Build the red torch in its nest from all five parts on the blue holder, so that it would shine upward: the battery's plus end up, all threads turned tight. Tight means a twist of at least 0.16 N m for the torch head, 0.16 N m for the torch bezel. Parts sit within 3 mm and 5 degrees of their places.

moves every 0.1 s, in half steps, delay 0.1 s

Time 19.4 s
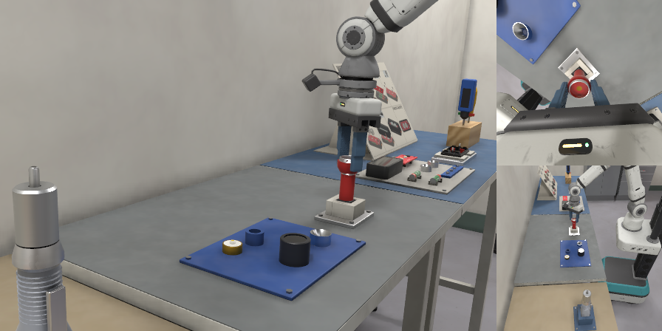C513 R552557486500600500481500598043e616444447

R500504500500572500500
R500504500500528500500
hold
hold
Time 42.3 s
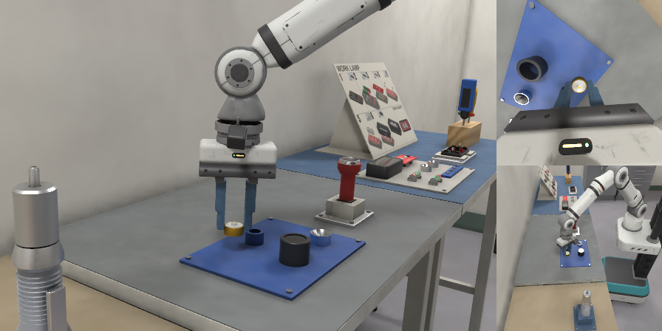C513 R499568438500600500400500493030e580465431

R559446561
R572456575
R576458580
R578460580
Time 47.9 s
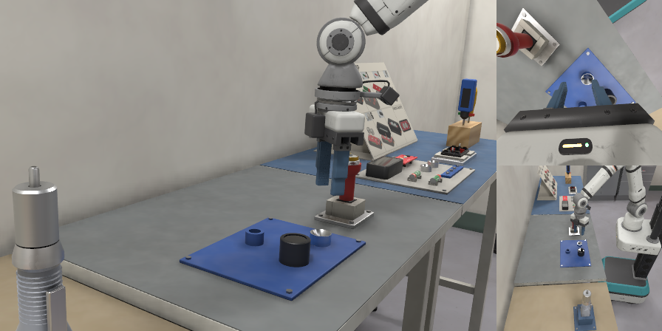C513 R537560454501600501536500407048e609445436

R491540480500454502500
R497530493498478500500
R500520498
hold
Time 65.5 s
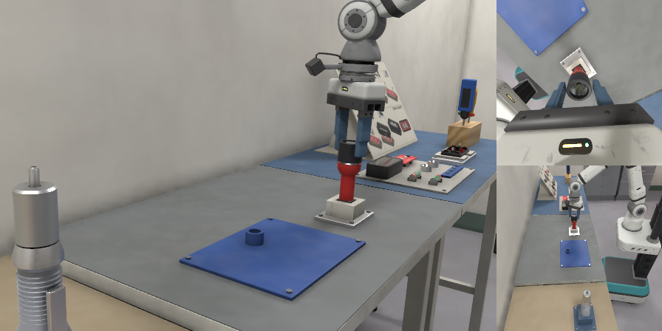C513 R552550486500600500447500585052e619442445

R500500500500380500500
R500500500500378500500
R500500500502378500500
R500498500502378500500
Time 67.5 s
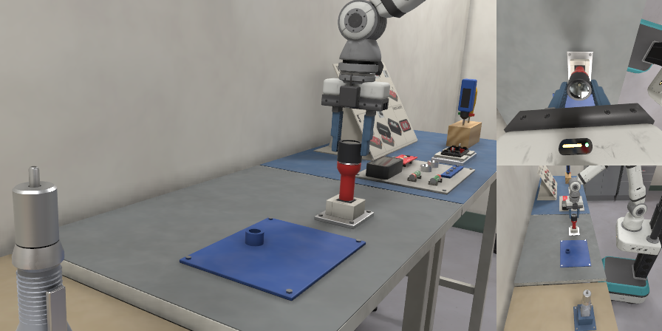C513 R552550486500600500587500452044e619442445

R500500500500546500500
R500500500500586500500
R500500500500606500500
R500500500498610500500
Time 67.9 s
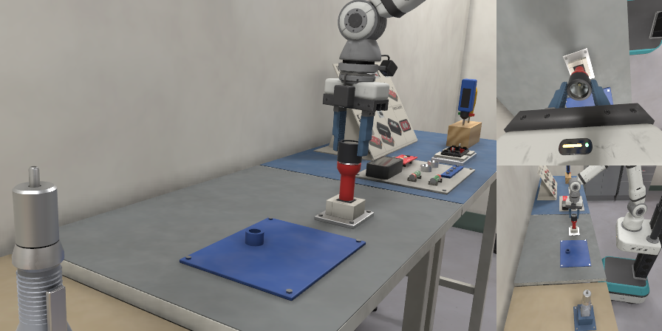C513 R552550486500600500560500420044e619442445

R500500500498612500500
R500500500498612502500
R500500500500610502500
R500500500498610502500
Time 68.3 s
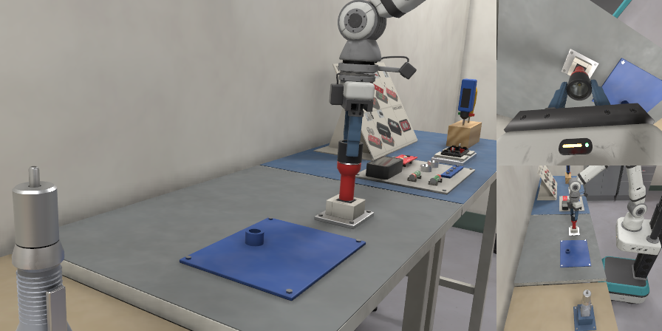C513 R552550486500600500484500401044e619442445

R498500500498612500500
R498500500498612502500
R498500498500612502500
R498500498500612502500
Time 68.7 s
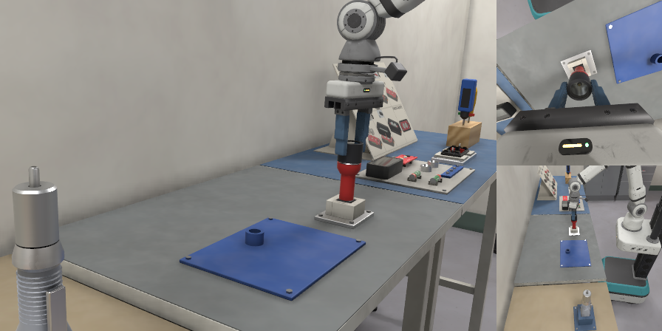C513 R552550486501600501412501452044e619442445

R498500500498610502500
R498500500497610504500
R498500500499612504500
R498502500500612502500
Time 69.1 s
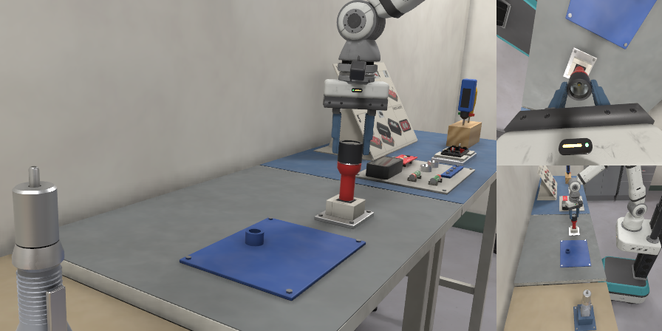C513 R552550486501600500402501521044e619443445

R498502500500610502500
R498502500500610502500
R498502500500612502500
R500502502500612502500
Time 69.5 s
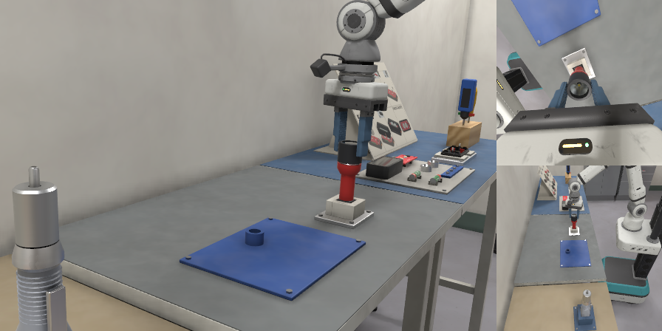C513 R552550486501600500448501585044e619443445

R500502502500612502500
R500502500502604502500
R498502500502566502500
hold
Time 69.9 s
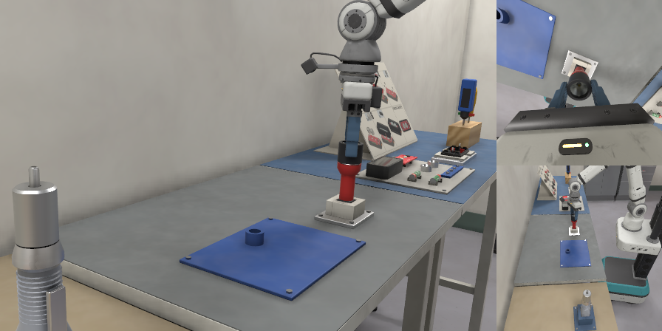C513 R552550486500600500523500597044e619442445

R500502502500504500500
hold
hold
R500502500500500500510
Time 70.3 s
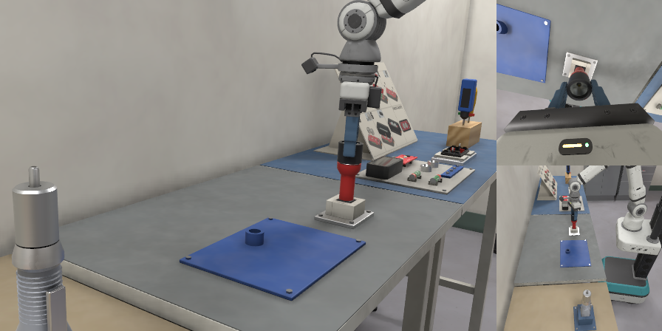C513 R552550486500600500525500597044e619443445

R500502500500500500508
hold
hold
R500498500502490500500
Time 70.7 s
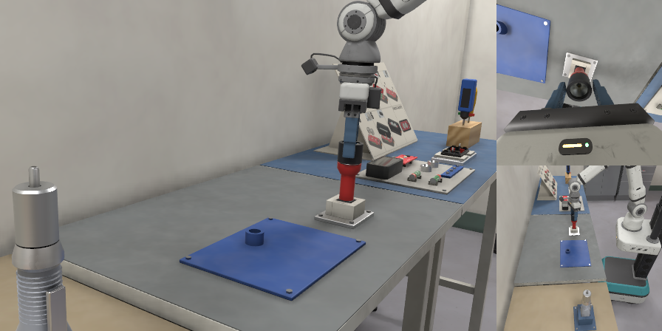C513 R551550486500600500526500597052e619443445

R500498500502450500500
R500500500500406500500
R502500500500384500500
R500500500500378500500
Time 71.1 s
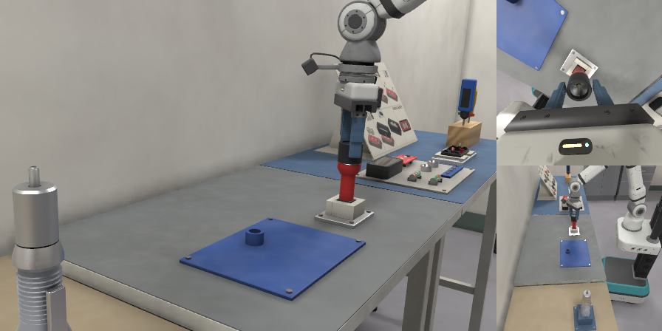C513 R551550486500600500470500595052e619442445

R500498500502378500500
R500500500502378500500
R500500500500378500500
R500500498500378498500
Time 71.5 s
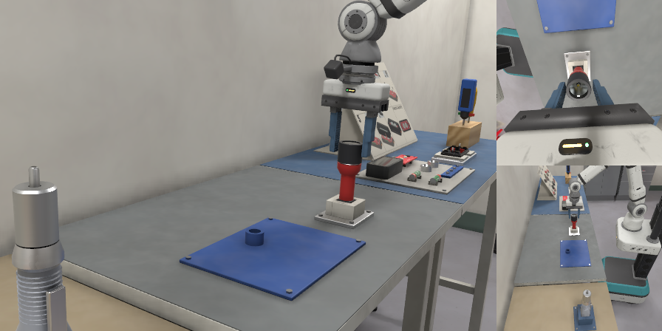C513 R551550486500600500407500536052e619442445

R500500500502378498500
R500498500502378500500
R502498500500378500500
R502500500500380500500
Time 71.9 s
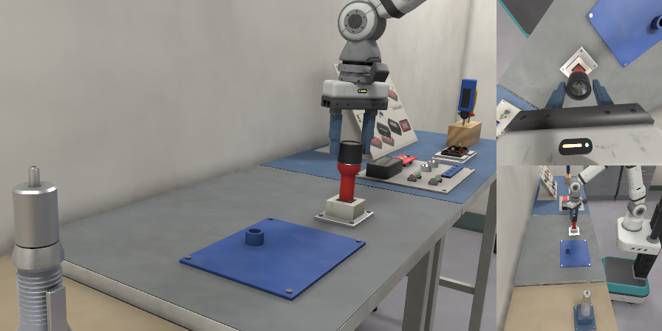C513 R552550486500600500413500450052e619442445

R500500500500380500500
R500500500502378500500
R500500500502378498500
R500500500502378498500
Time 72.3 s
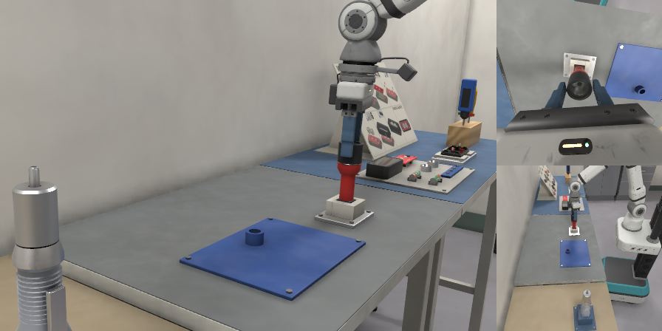C513 R552550486500600500473500404052e619442445

R500500500500378500500
R500498500500378500500
R500498500502378500500
R500500500502386500485
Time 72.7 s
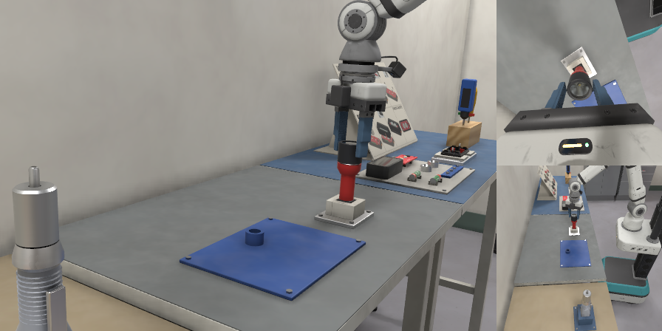C513 R552550486500600500557500418052e619442445

R500500500500428500500
R500500500500472500500
hold
hold
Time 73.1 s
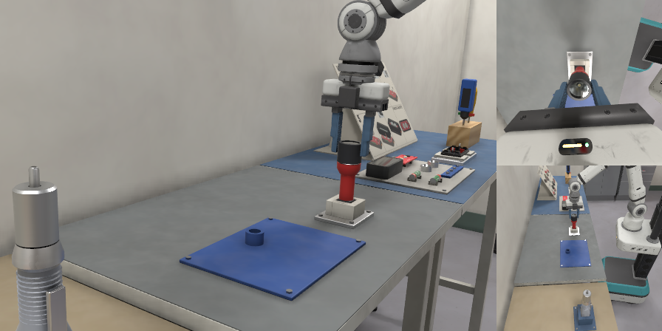C513 R552550486500600500587500450044e619442445

hold
R500498500500510500492
R500500500500550500500
R500500500500594500500
R500500500500616500500
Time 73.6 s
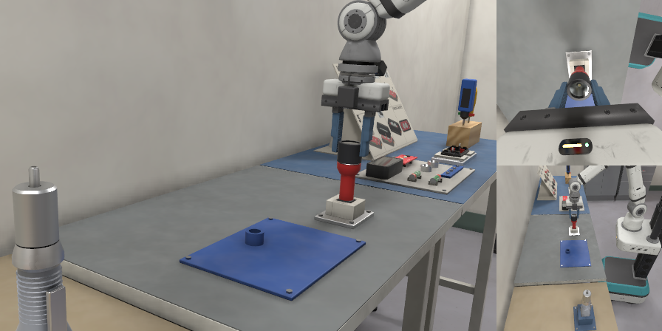C513 R552550486500600500572500431044e619442445

R500500500498620500500
R500500500498622502500
R500500500498622502500
R500500498498622502500
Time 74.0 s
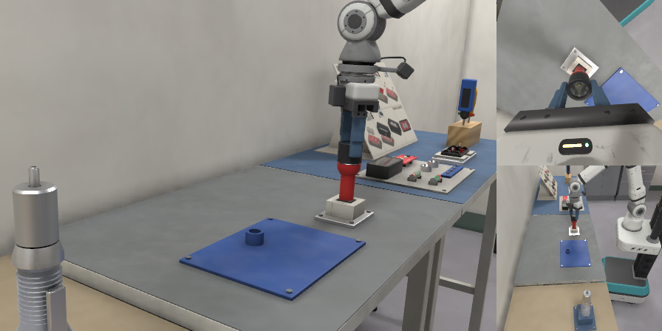C513 R552550486500600500504500400044e619442445

R498500498498622502500
R498500500498622502500
R498500500498622502500
R498500500498622502500
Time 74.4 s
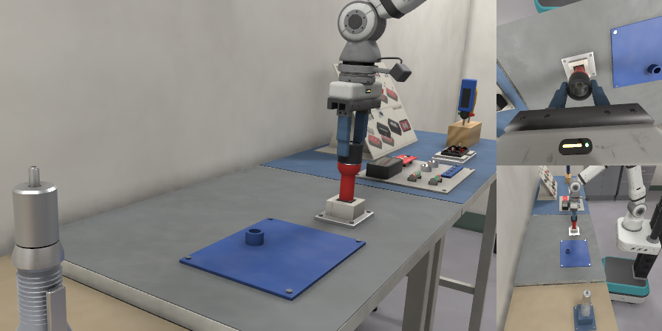C513 R552550486501600500425501434044e619443445

R498500500500622502500
R498500500500622502500
R498500500499622504500
R498500500499622504500
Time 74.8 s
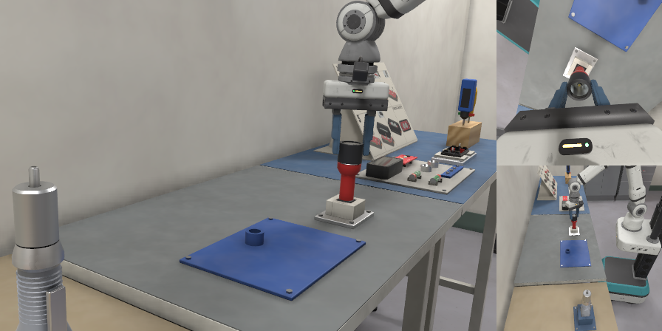C513 R552550486502600500404502527044e619443445

R498500500502622502500
R498500500502622502500
R498500502502622502500
R498500502500622502500
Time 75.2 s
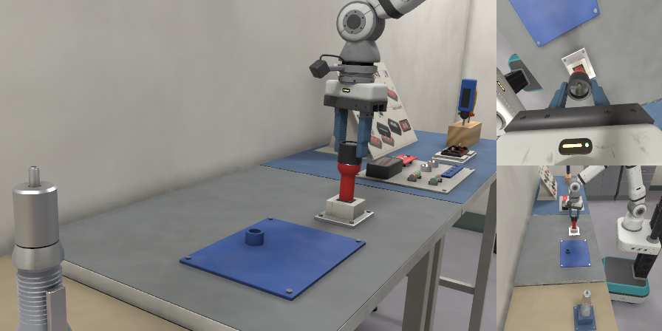C513 R552550486501600500461501592044e619443445

R498500502502612502500
R500500502502572502500
R500500502502528502500
hold
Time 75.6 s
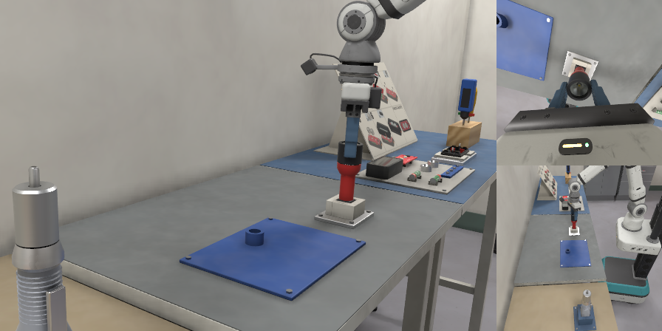C513 R552550486500600499524501597044e619443445

hold
R500500500502500500510
R500500500502500500509
hold
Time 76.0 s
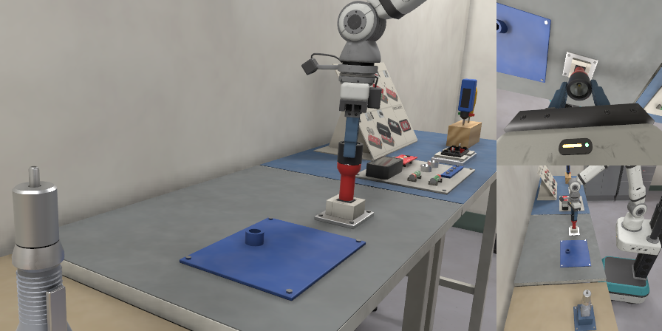C513 R552550486500600500525500597051e619443445

R500500500
R500500500500492500500
R500500500500454500500
R500500500500412500500
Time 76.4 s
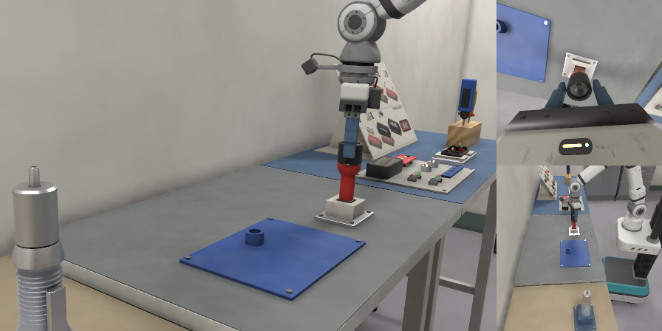C513 R551551486500600500519500598053e619443445

R500500500502390500500
R500500500502386500500
R500498498500386500500
R502500500500388500500
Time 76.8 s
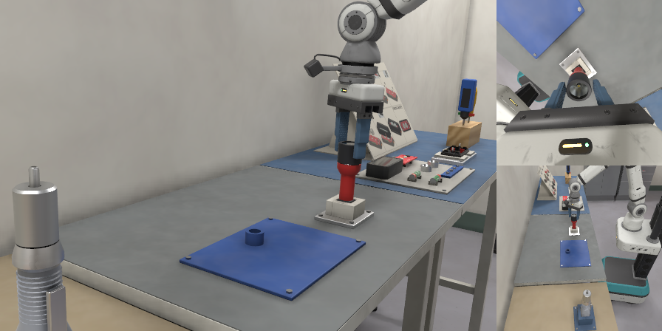C513 R551551486500600500444500583053e619442445

R502500500500388500500
R500500500500386500500
R500498500502386500500
R500500500502388500500
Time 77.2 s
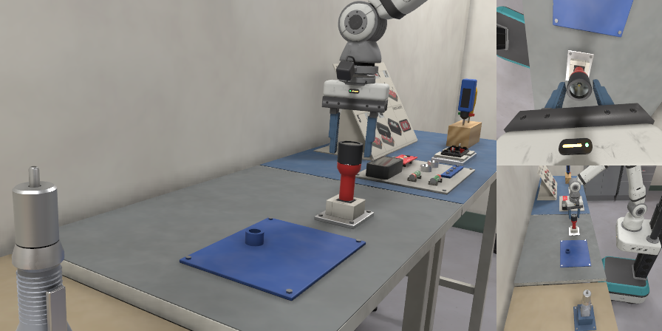C513 R552550486500600500403500525053e619442445

R500500500502388498500
R500500500500386498500
R500500500500386500500
R500498500500386500500
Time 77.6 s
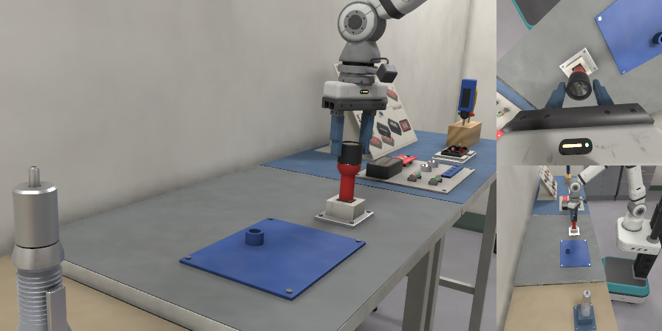C513 R551551486500600500416500446053e619443445

R500498500502386500500
R500500500502388500500
R500500500502388500500
R500500500500386498500
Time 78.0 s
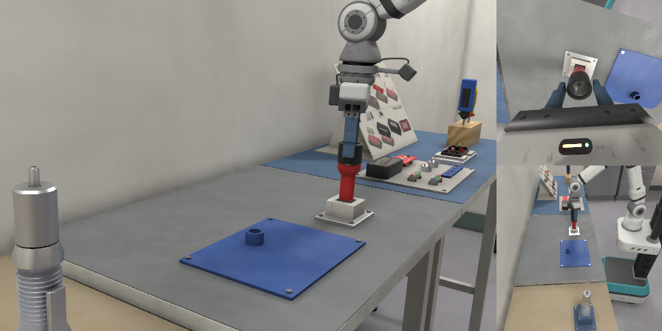C513 R551550486500600500483500402053e619442445

R500500500500386498500
R500500500500388500500
R500498500502388502500
R500498500502386500500
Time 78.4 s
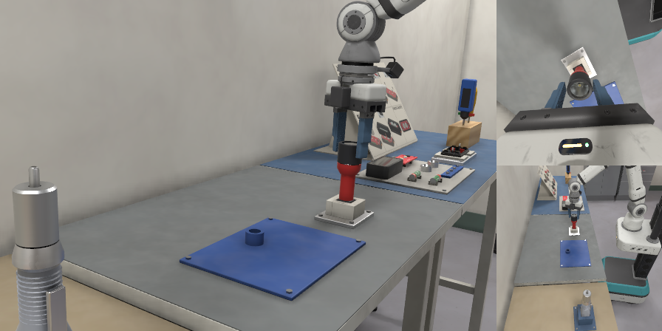C513 R551550486500600500561499420053e619443445

R502498500502386500500
R500500500500394500484
R500500500500432500500
hold
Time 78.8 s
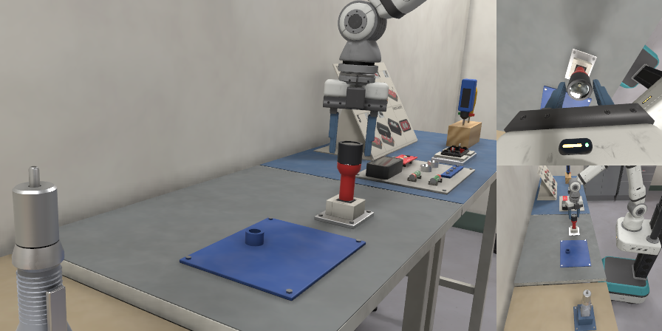C513 R552550486500600500599500489053e619442445

hold
hold
R500500500500500500500
hold
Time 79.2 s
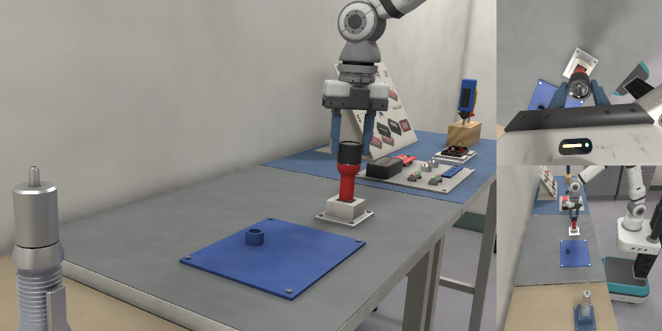C513 R551550486500600500600500500044e619443445

hold
R500500500500508500491
R500500500500546500500
R500500500500590500500
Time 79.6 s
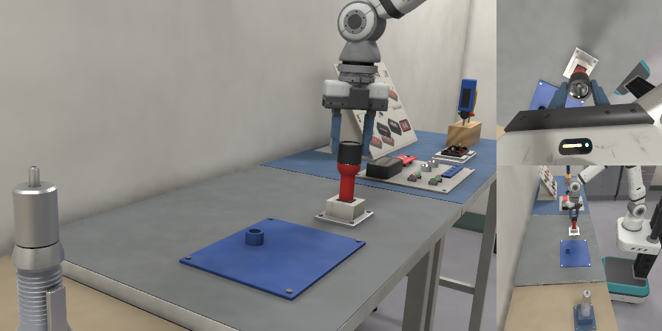C513 R551550486500600500599500487044e619443445

R500500500500612500500
R500500500500616500500
R500500498498616500500
R500500498498616502500
